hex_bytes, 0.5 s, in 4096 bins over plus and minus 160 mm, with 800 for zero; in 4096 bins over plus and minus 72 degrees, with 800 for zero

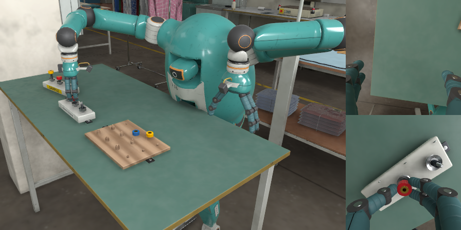R -385 460 1120, 0 100 0, 12 0 -99, 16, tips 0 -17 145, 12 16 146, -12 16 146. L 182 392 801, 0 100 0, -74 0 67, 126, tips 0 75 145, 12 -74 147, -12 -74 147. Camera 531, 1 43 90, 100 -2 0

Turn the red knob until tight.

81C80C8038077FAEA6FE78007FD8038007F3802800800800800800800800800800000800800800800800800800800800
